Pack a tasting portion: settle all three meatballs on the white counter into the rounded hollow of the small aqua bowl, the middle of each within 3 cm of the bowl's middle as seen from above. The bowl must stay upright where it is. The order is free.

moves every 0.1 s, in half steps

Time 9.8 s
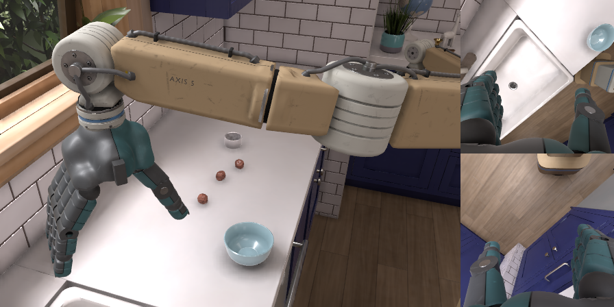C532 R659688601501600499411500454156t500404681i543593684m514593684r486593684l457593684e703626532 L461616379501600500589499546156t500597680i543407683m514407683r486407683l457407683e543561371

R504496497 L514498498t500499500i500502500m500502500r500502500l500502500
Lt500507495i500499498m500499498r500499498l500499498
L514498498t500492503
Lt500475508i500501499m500501499r500501499l500501499
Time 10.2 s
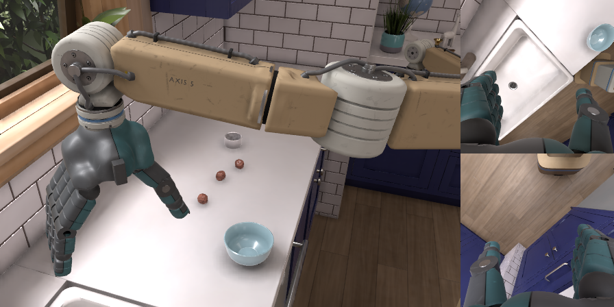C532 R659688601501600499411500454156t500404681i543593684m514593684r486593684l457593684e703626532 L461616379501600500589499546156t500596680i543406682m514406682r486406682l457406682e543561372

Lt500475509i500504501m500504501r500504501l500504501
Lt500474507i500506501m500506501r500506501l500506501
Lt500474505i500506501m500506501r500506501l500506501
Lt500474504i500505501m500505501r500505501l500505501
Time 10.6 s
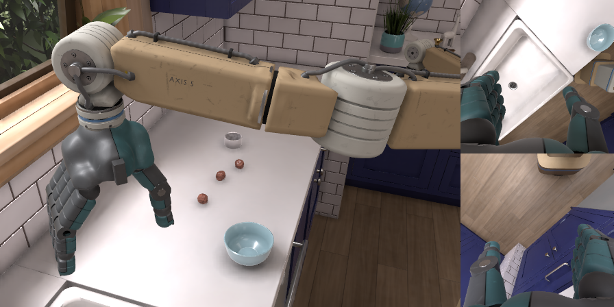C532 R659688601501600499411500454156t500404681i543593684m514593684r486593684l457593684e703626532 L461616379501600500589499546129t500568689i543413683m514413683r486413683l457413683e543561372

Lt500474502i500505501m500505501r500505501l500505501
Lt500474501i500505501m500505501r500505501l500505501
Lt500474499i500505500m500505500r500505500l500505500
Lt500474497i500505500m500505500r500505500l500505500
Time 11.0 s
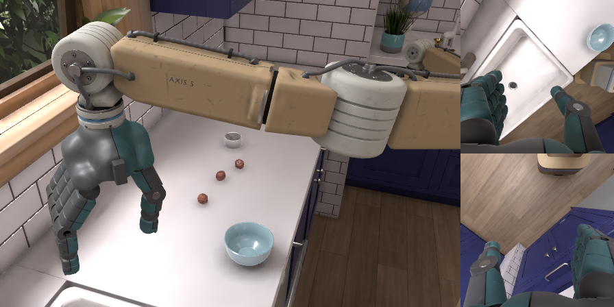C532 R659688601501600499411500454156t500404681i543593684m514593684r486593684l457593684e703626532 L461616379501600500589499546096t500541690i543418684m514418684r486418684l457418684e543561372

Lt500474496i500505500m500505500r500505500l500505500
Lt500475494i500505500m500505500r500505500l500505500
Lt500475493i500505500m500505500r500505500l500505500
L514502500t500477492i500505500m500505500r500505500l500505500
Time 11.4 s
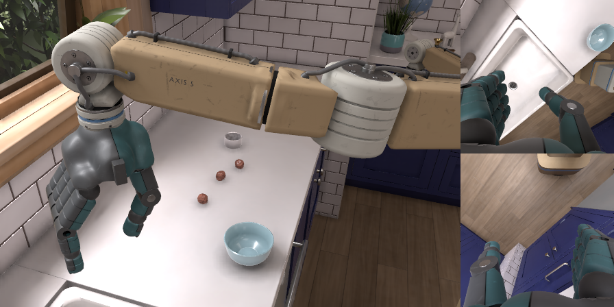C532 R659688601501600499411500454156t500404681i543593684m514593684r486593684l457593684e703626532 L461617379501600500589499546064t500515685i543424684m514424684r486424684l457424684e543562372

L517520508498506500500t500481492i500505500m500505500r500505500l500505500
L519544520495512497500t500486492i500505500m500505500r500505500l500505500
L520568532493518495500t500489493i500505500m500505500r500505500l500505500
L519586548493524495500t500491493
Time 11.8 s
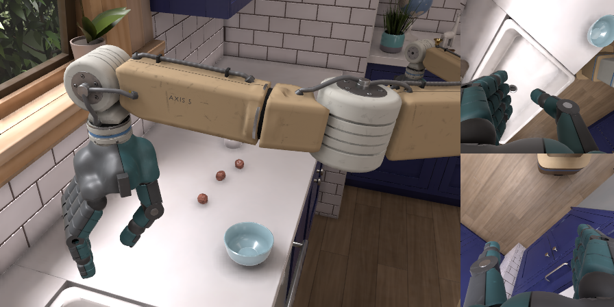C532 R659688601501600499411500454156t500404681i543593684m514593684r486593684l457593684e703626532 L462628384504600496593498536043t500499677i543430684m514430684r486430684l457430684e542566371

L519590554494528497500t500492493
L520586560494528499500t500493493
L523580564496528503500t500494493
L522576570498528502500t500494493
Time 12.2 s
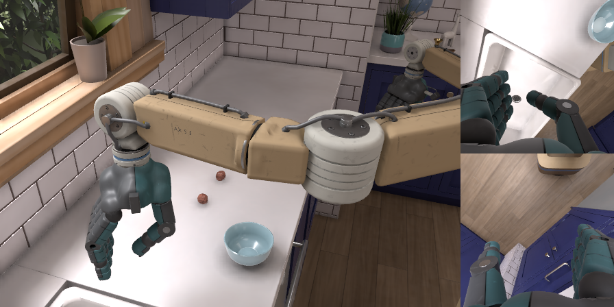C532 R659688601501600499411500454156t500404681i543593684m514593684r486593684l457593684e703626532 L465648398503600491599498516034t500491670i543431684m514431684r486431684l457431684e541579372

L522572572499526504500t500496494
L521570580499526506500
L521564582501528506500t500498497
L522558586503528508500
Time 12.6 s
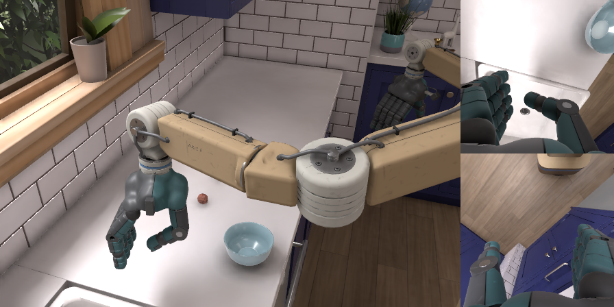C532 R659688601501600499411500454156t500404681i543593684m514593684r486593684l457593684e703626531 L468663416498599490600502495031t500488665i543431684m514431684r486431684l457431684e541593377

L524552588503526510500
L527548591505524509500
L529542595505524509500
L529536595508524511500
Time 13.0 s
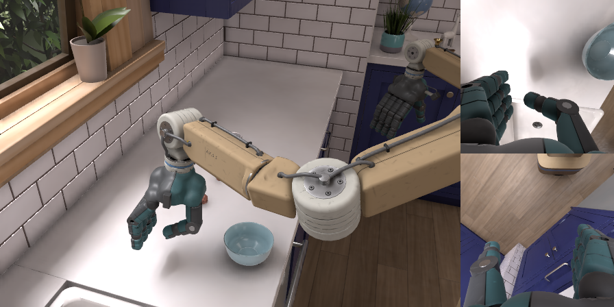C532 R659688601501600499411500454156t500404681i543593684m514593684r486593684l457593684e703626531 L473674437489599494597509477031t500488664i543431684m514431684r486431684l457431684e542606383

L529532597508524513500
L532526599510522513500
L534520600510522513500
L536514598510522513500
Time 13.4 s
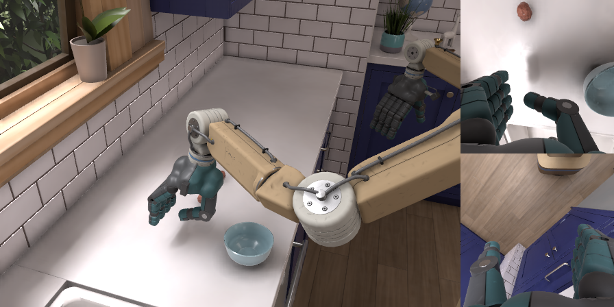C532 R659688601501600499411500454156t500404681i543593684m514593684r486593684l457593684e703626531 L479680459480598502590520462031t500488664i543431684m514431684r486431684l457431684e545618391

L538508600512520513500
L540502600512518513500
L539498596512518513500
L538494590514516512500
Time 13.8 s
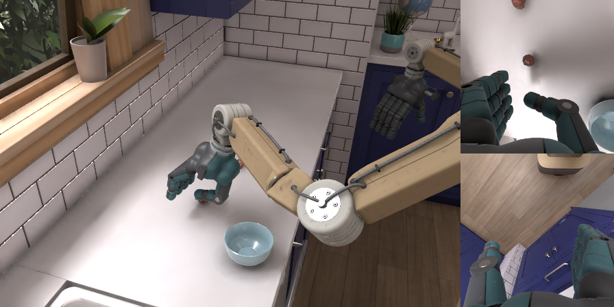C532 R659688602501600499411500454156t500404681i543593684m514593684r486593684l457593684e703627531 L487681480472595514582531452031t500488664i543431684m514431684r486431684l457431684e549627400

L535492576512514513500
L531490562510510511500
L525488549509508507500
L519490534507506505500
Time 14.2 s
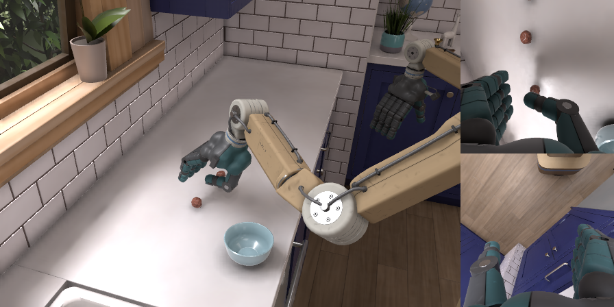C532 R659688602501600499411500454156t500404681i543593684m514593684r486593684l457593684e703627531 L492680494467592523576540449031t500488664i543431684m514431684r486431684l457431684e553633406

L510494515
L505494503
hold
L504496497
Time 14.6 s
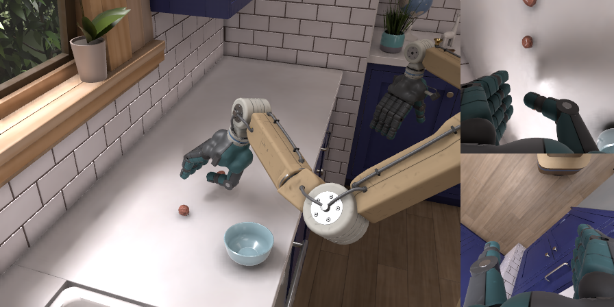C532 R659688601501600499411500454156t500404681i543593684m514593684r486593684l457593684e703627531 L493680495466591523575541448031t500488664i543431684m514431684r486431684l457431684e554634407

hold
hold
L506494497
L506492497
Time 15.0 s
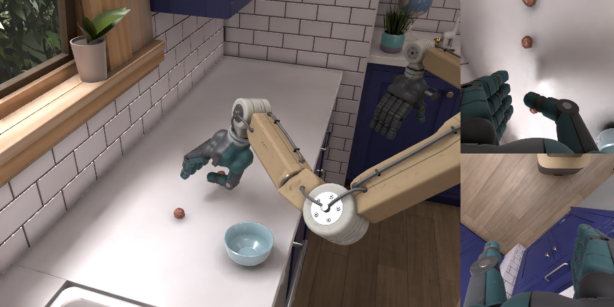C532 R659688601501600499411500454156t500404681i543593684m514593684r486593684l457593684e703627531 L493680495466591523575541448031t500488664i543431684m514431684r486431684l457431684e554634407

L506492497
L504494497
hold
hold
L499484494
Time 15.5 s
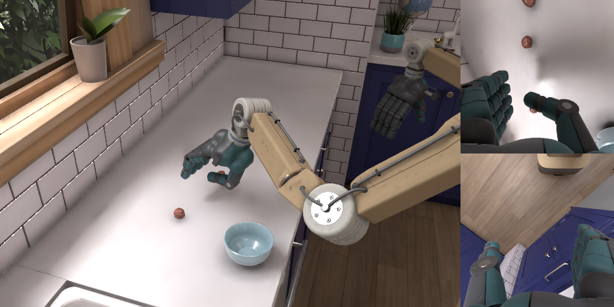C532 R659688601501600499411500454156t500404681i543593684m514593684r486593684l457593684e703627531 L493679495466591523575541448031t500488664i543431684m514431684r486431684l457431684e554634407

L494474487500496500500
L477480465500492500500
L462498445500488500500
L455514435500486500500
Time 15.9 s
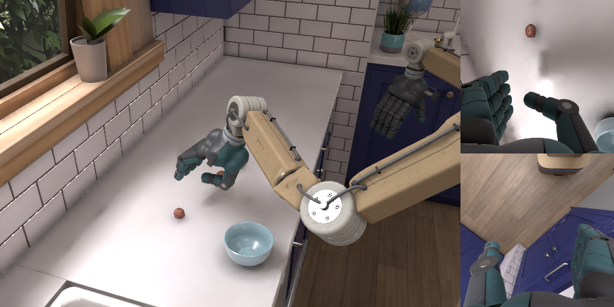C532 R659688602501600499411500454156t500404681i543593684m514593684r486593684l457593684e703627531 L488677488465591521578541452031t500488664i543431684m514431684r486431684l457431684e551630402

L460518441502486500500
L467518452500488502500
L475512465500492502500
L484508474
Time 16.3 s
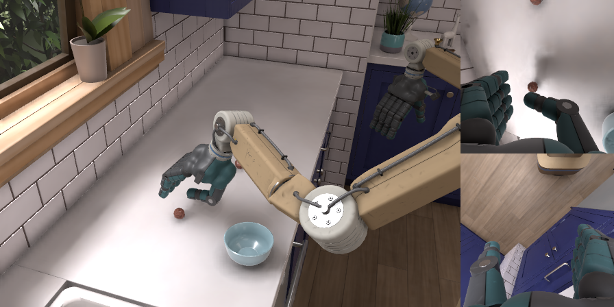C532 R659688601501600499411500454156t500404681i543593684m514593684r486593684l457593684e703626531 L480682478464591519582541459031t500488664i543431684m514431684r486431684l457431684e550628396

L491502481500498500500
hold
L501498496
hold
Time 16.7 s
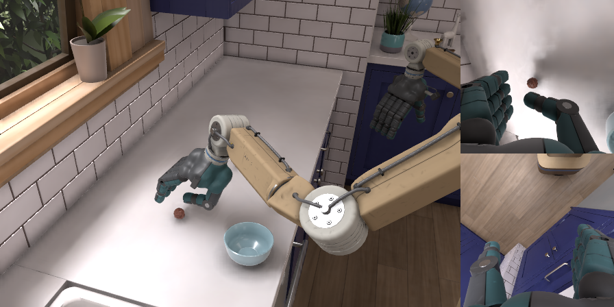C532 R659688601501600499411500454156t500404681i543593684m514593684r486593684l457593684e703626531 L478683476464591518582541460031t500488664i543431684m514431684r486431684l457431684e550627394

hold
L504506497
L506522497
L506540497
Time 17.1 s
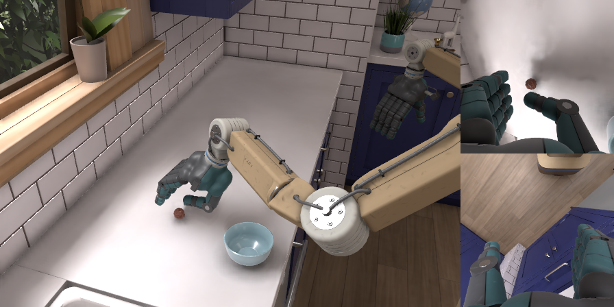C532 R659688601501600499411500454156t500404681i543593684m514593684r486593684l457593684e703626531 L479686476464591518582541460031t500488664i543431684m514431684r486431684l457431684e551628395

L504550497
L504548497
L504538497
L504524497
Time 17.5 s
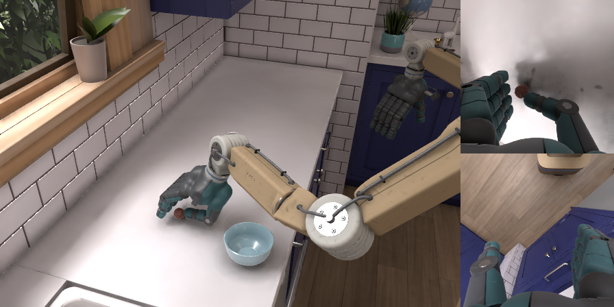C532 R659688601501600499411500454156t500404681i543593684m514593684r486593684l457593684e703626531 L479696475464591518582540460031t500488664i543431684m514431684r486431684l457431684e554633397

L504514497
hold
L504498497
hold
hold
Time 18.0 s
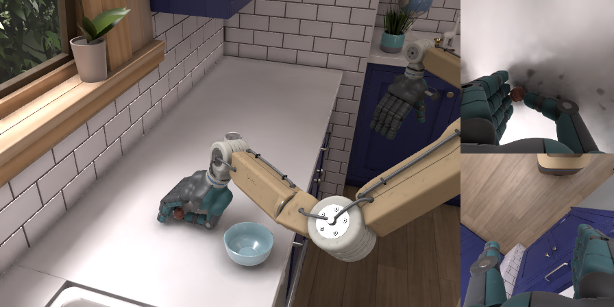C532 R659688601501600499411500454156t500404681i543593684m514593684r486593684l457593684e703626531 L479699475464591518582541460031t500488664i543431684m514431684r486431684l457431684e555634397

hold
hold
L502494500
hold
hold
L502494498
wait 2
Li500505501m500505501r500505501l500505501
hold
Li500505501m500505501r500505501l500505501
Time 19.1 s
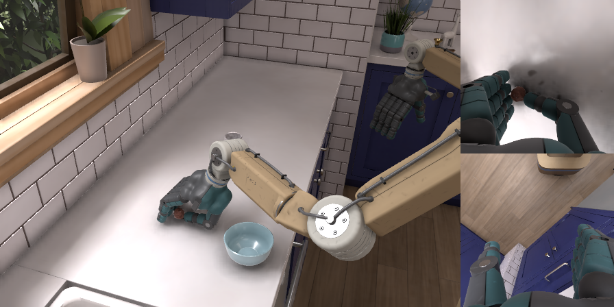C532 R659688601501600499411500454156t500404681i543593684m514593684r486593684l457593684e703626531 L479699475464591518582541460028t500488664i543434684m514434684r486434684l457434684e555634398

Li500505501m500505501r500505501l500505501
Li500505500m500505500r500505500l500505500
Li500505500m500505500r500505500l500505500
Li500505500m500505500r500505500l500505500
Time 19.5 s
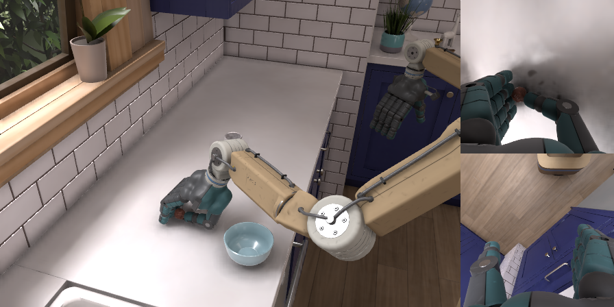C532 R659688601501600499411500454156t500404681i543593684m514593684r486593684l457593684e703626531 L479699475464591518582541460022t500488664i543440685m514440685r486440685l457440685e555634398

Li500505500m500505500r500505500l500505500
Li500505500m500505500r500505500l500505500
Li500505500m500505500r500505500l500505500
Li500505500m500505500r500505500l500505500
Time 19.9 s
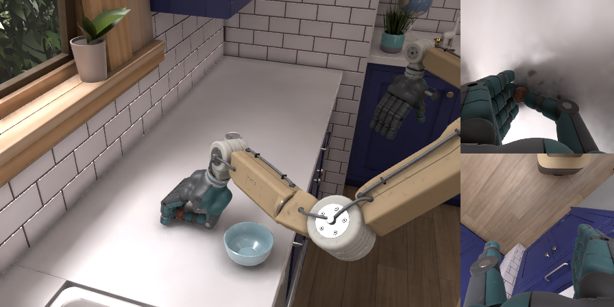C532 R659688601501600499411500454156t500404681i543593684m514593684r486593684l457593684e703626531 L479699475464591518582541460017t500488664i543444685m514444685r486444685l457444685e555634397

Li500505500m500505500r500505500l500505500
L504494497i500505500m500505500r500505500l500505500
L504478497500498502500i500505500m500505500r500505500l500505500
L506458497500496502500t500499499i500505500m500505500r500505500l500505500
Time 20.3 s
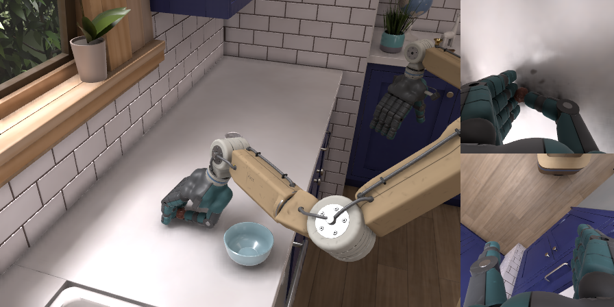C532 R659688601501600499411500454156t500404681i543593684m514593684r486593684l457593684e703626531 L479696475463591518582541461015t500488665i543448685m514448685r486448685l457448685e554634397

L515430494500494502500i500505500m500505500r500505500l500505500
L528416486502490502500
L548424469502488502500
L570444452500486502500
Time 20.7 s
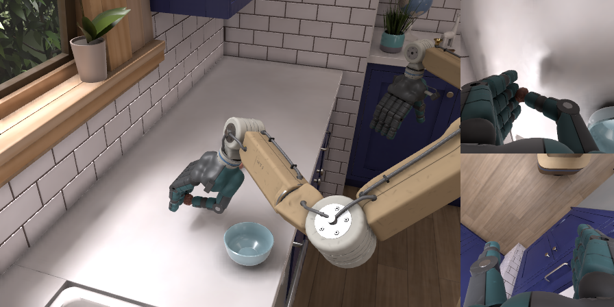C532 R659688602501600499411500454156t500404681i543593684m514593684r486593684l457593684e703626531 L486681471460590516584543468013t500489665i543450685m514449685r486450685l457450685e552628388

L583468442500486502500
L589482440500486502500
L591492439500484502500
L589492440500484502500
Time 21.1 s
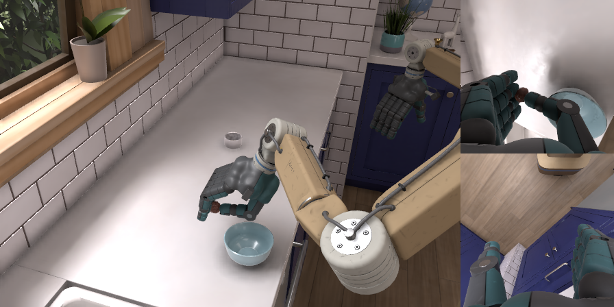C532 R659688601501600499411500454156t500404681i543593684m514593684r486593684l457593684e703626531 L505678458456589512586546478013t500489665i543450685m514450685r486450685l457450685e554622371

L583494442500486502500
L576498447500490500500
L563506457500492500500
L548514465500494500500
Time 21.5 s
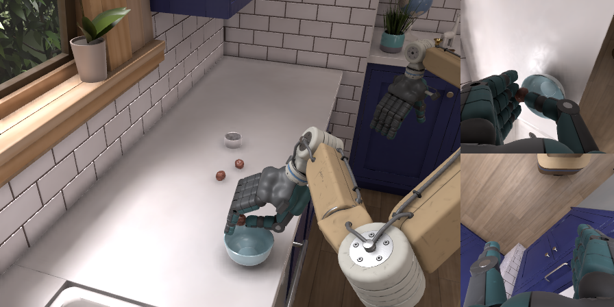C532 R659688601501600499411500454156t500404681i543593684m514593684r486593684l457593684e703626531 L518678449453588510586548484013t500489665i543450685m514450685r486450685l457450685e558619360

L531520478
L515518490498498498500
L506510497
hold
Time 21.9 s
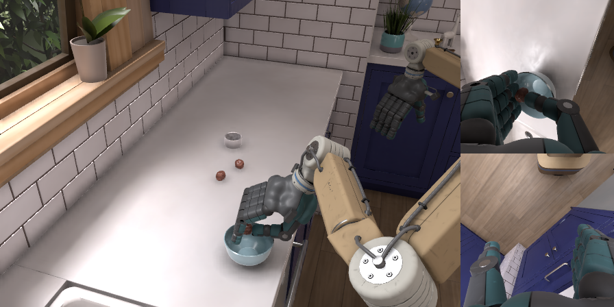C532 R659688601501600499411500454156t500404681i543593684m514593684r486593684l457593684e703626531 L522683446454588508587547485013t500489665i543450685m514450685r486450685l457450685e563624358

hold
hold
Li500495500m500495500r500495500l500495500
Lt500497498
Lt500496498i500495500m500495500r500495500l500495500
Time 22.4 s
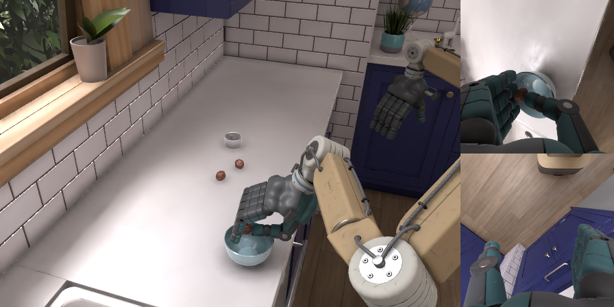C532 R659688601501600499411500454156t500404681i543593684m514593684r486593684l457593684e703626531 L522683446454588508587547485016t500488664i543446685m514446685r486446685l457446685e563624358

Lt500496498i500495500m500495500r500495500l500495500
Li500495500m500495500r500495500l500495500
Lt500499500i500495500m500495500r500495500l500495500
Lt500501501i500495500m500495500r500495500l500495500
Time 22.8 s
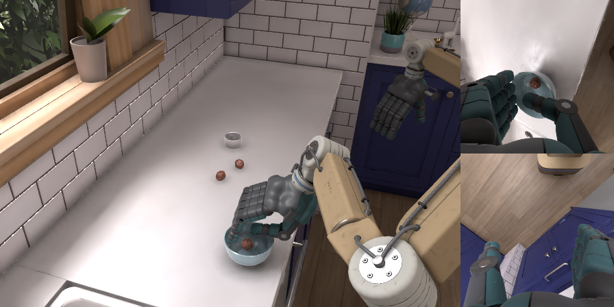C532 R659688601501600499411500454156t500404681i543593684m514593684r486593684l457593684e703626531 L522683446454588508587547485018t500485663i543441685m514441685r486441685l457441685e563624358

Li500495500m500495500r500495500l500495500
Lt500502501i500495499m500495499r500495499l500495499
hold
Li500497499m500497499r500497499l500497499
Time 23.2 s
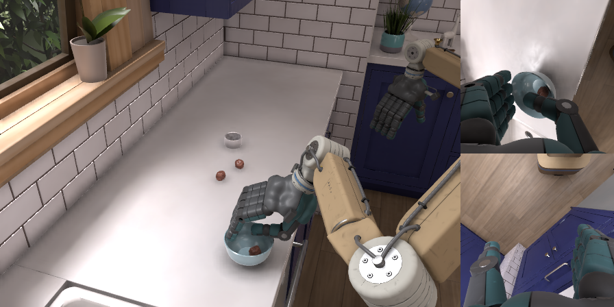C532 R659688601501600499411500454156t500404681i543593684m514593684r486593684l457593684e703626531 L522683446454588508587547485025t500487664i543436685m514436685r486436685l457436685e563624358

Li500496499m500496499r500496499l500496499
Li500496499m500496499r500496499l500496499
hold
hold
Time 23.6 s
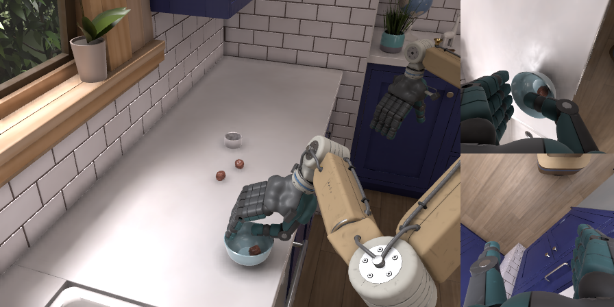C532 R659688601501600499411500454156t500404681i543593684m514593684r486593684l457593684e703626531 L522683446454588508587547485029t500487664i543432684m514432684r486432684l457432684e563624358

hold
hold
L503480506500502502500
L501466520500506500500
L499468551500514500500
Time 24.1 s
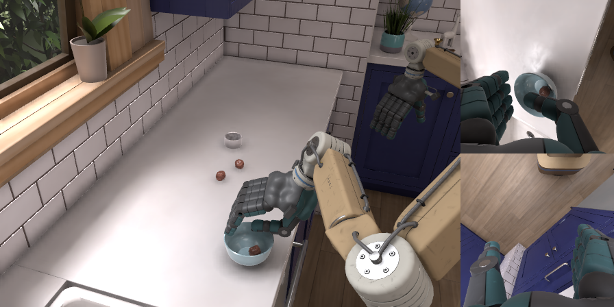C532 R659688601501600499411500454156t500404681i543593684m514593684r486593684l457593684e703626531 L522680447453588509587547484029t500487664i543432684m514432684r486432684l457432684e561622360

L497480581500520498500
L497492597500524498500
L496498602500530498500
L495502600500532498500
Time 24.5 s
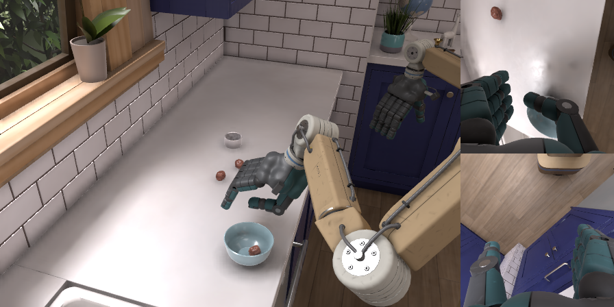C532 R659688602501600499411500454156t500404681i543593684m514593684r486593684l457593684e703626531 L520678468458589517583545467029t500487664i543432684m514432684r486432684l457432684e562636377

L495502598500534500500
L495502600500536500500
L497502597500536498500
L495502600500536498500
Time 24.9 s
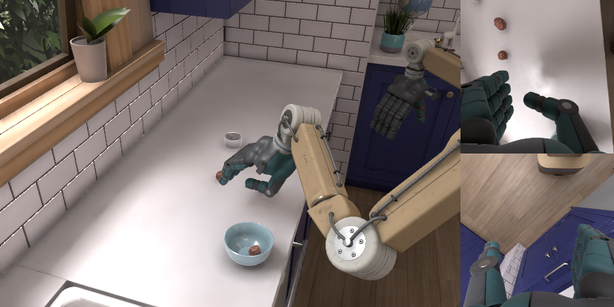C532 R659688601501600499411500454156t500404681i543593684m514593684r486593684l457593684e703626531 L519679490465590526572543446029t500487664i543432684m514432684r486432684l457432684e564643397

L493504600500536500500
L493504600500534500500
L495502600500532500500
L495500596500528500500
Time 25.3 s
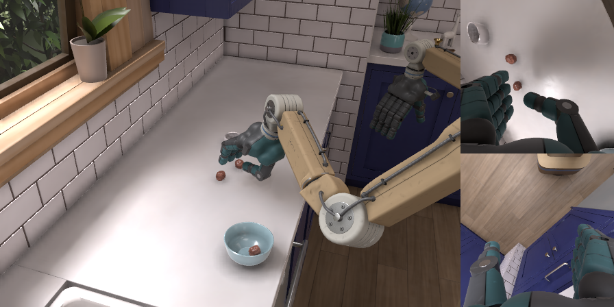C532 R659688602501600499411500454156t500404681i543593684m514593684r486593684l457593684e703627531 L517681513474591532557541429029t500487664i543432684m514432684r486432684l457432684e565644417

L496502587500522500500
L498502571502516500500
L497500555502512502500
L497498539502508502500
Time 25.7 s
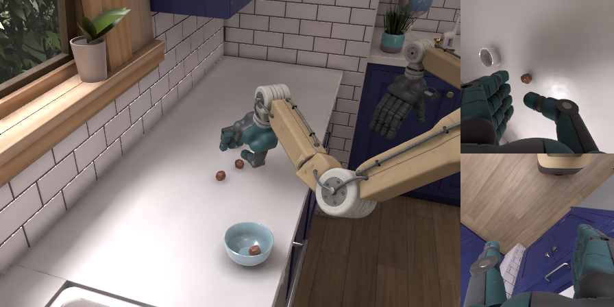C532 R659688602501600499411500454156t500404681i543593684m514593684r486593684l457593684e703627531 L516682530480591535546540421029t500487664i543432684m514432684r486432684l457432684e565640433

L499498524
L501498510
L502498502500500502500
L502494498
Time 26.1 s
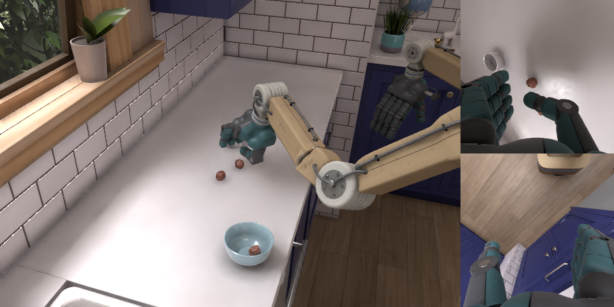C532 R659688601501600499411500454156t500404681i543593684m514593684r486593684l457593684e703627531 L516683533480591536545541420029t500487664i543432684m514432684r486432684l457432684e566639436

hold
hold
hold
L502498498
hold
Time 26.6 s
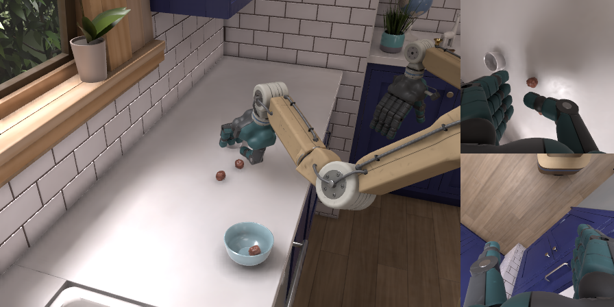C532 R659688602501600499411500454156t500404681i543593684m514593684r486593684l457593684e703627531 L516683533480591536545541420029t500487664i543432684m514432684r486432684l457432684e566639436

hold
hold
L504508497
L504522497
L504542499
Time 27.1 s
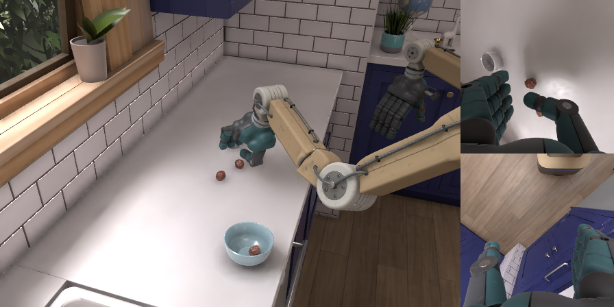C532 R659688602501600499411500454156t500404681i543593684m514593684r486593684l457593684e703627531 L516685533480591536545541420029t500487664i543432684m514432684r486432684l457432684e567640436

L504552499
L506550497
L504538497
L504526497
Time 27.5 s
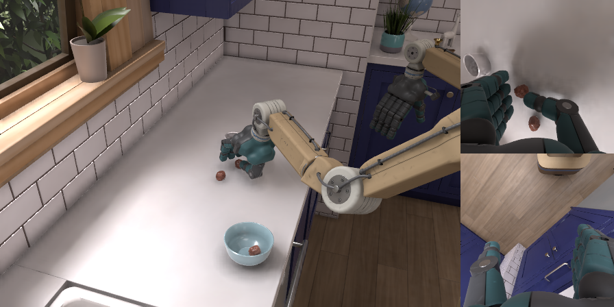C532 R659688602501600499411500454156t500404681i543593684m514593684r486593684l457593684e703627531 L516696533480591536545541420029t500487664i543432684m514432684r486432684l457432684e570642436

L504514497
L504504497
hold
hold
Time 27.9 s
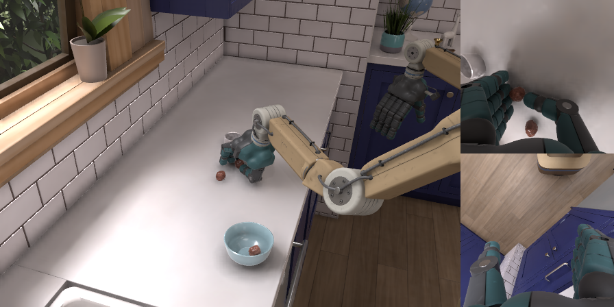C532 R659688602501600499411500454156t500404681i543593684m514593684r486593684l457593684e703627531 L516699533480591536545541420029t500487664i543432684m514432684r486432684l457432684e570643436

hold
hold
hold
L504494499
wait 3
Li500505500m500505500r500505500l500505500
hold
Li500505500m500505500r500505500l500505500
Li500505500m500505500r500505500l500505500
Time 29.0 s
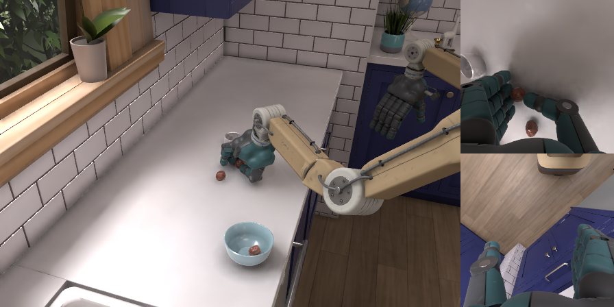C532 R659688602501600499411500454156t500404681i543593684m514593684r486593684l457593684e703627531 L516699533480591536545541420025t500487664i543436683m514436683r486436683l457436683e570643436

Li500505500m500505500r500505500l500505500
Li500505500m500505500r500505500l500505500
Li500505500m500505500r500505500l500505500
Li500505500m500505500r500505500l500505500
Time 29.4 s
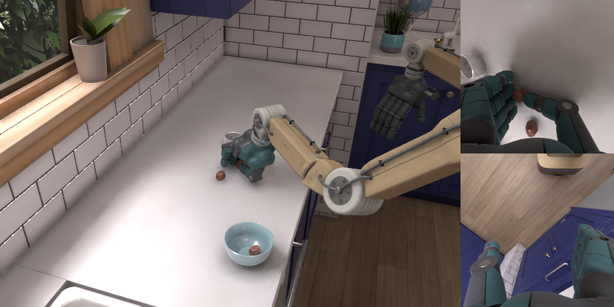C532 R659688602501600499411500454156t500404681i543593684m514593684r486593684l457593684e703627531 L516699533480591536545541420020t500487664i543441683m514441683r486441683l457441683e570643436

Lt500501500i500505500m500505500r500505500l500505500
Li500505500m500505500r500505500l500505500
Li500505500m500505500r500505500l500505500
Li500505500m500505500r500505500l500505500
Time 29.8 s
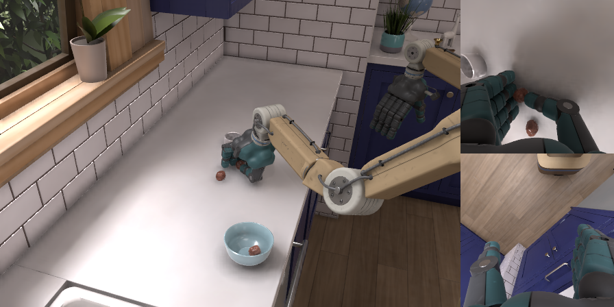C532 R659688602501600499411500454156t500404681i543593684m514593684r486593684l457593684e703627531 L516699533480591536545541421017t500489665i543445683m514445683r486445683l457445683e570643436

L504494497t500499499i500505500m500505500r500505500l500505500
L504478497500498500500t500498499i500505500m500505500r500505500l500505500
L506456497500494500500
L506428487502488500500
